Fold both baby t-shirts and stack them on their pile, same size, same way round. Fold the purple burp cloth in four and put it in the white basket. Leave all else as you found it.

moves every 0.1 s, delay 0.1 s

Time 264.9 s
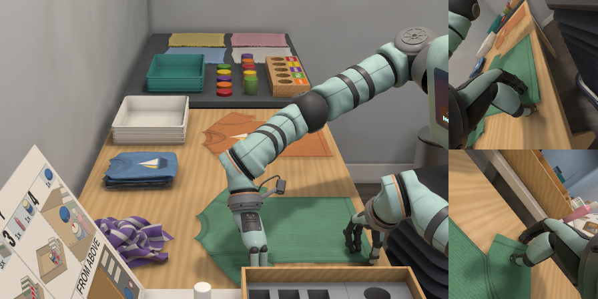C523 R513662482500600500512500401033t513517604i518562605m504563605e547614567 L566662498500600500542500409034t513484604i518438605m504437605e618628418

R501501502 L500502501
R501500501
Rt500499500
hold
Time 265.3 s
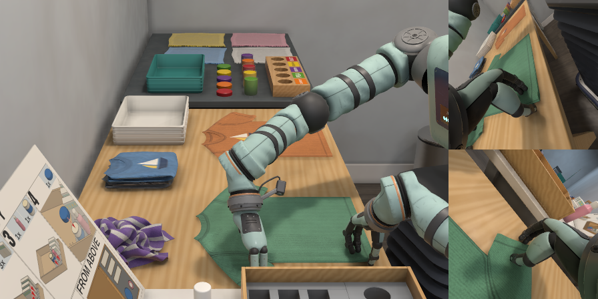C523 R513663482500600500512500401033t513517604i518562605m504563605e547614566 L566663498500600501542501409033t513484604i518438605m504437605e618628419

hold
R501499502t500501500 L501500502t500499500i500501500
R501499503t501512498i500493499m500497500 L500500502t500492499i500505499m500502500
R501499504t502525493i500484496m500492498 L500500503t500498500i500502500
R501499504t504534486i499477492m500488496 L500500503t500496500i500504500m500504500
R500499503t503527487i499481493m500488496 L500500503t500497501m500504501
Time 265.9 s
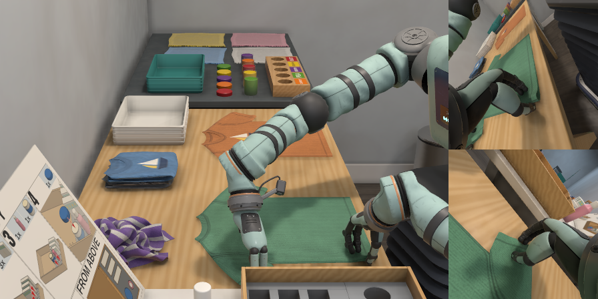C523 R513663483500600500512500401018t513526603i518555604m504560604e547615567 L566663498500600501542501409027t513479604i518441605m504439605e618628419

R500498503t502517492m500491498 Li500503501m500504501
R501498503t503517492i500485495m500494499 L500500502t500496500i500503500m500504500
R501498503t503517491i500484494m500495499 L500500502t500495499i500504500m500505500
R501498503t503519490i500482492m500494498 L500501502t500495500i500505500m500505500
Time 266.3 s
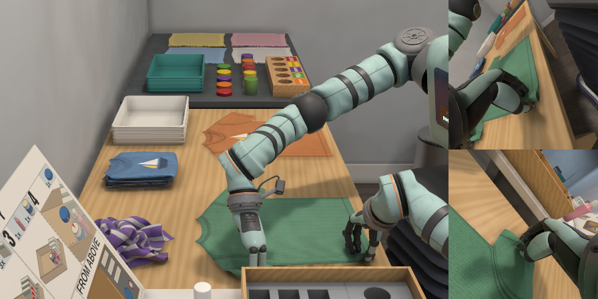C523 R513663484500600500512500401000t514538599i517550603m503550602e547615568 L566663499500600501542501409020t513477605i517444605m504444605e617629419

R501498503t503519490i499481492m501493499 L500500502t500496500m500504500
R501498503t504520489m501493498 L500500502t500496500i500504500m500504500
R501498503i503479491m501493498 L500501503t500493498i500504499m500502500
R501499503t505521488i501479490m500492497 Lt502481492i500513495m500506497
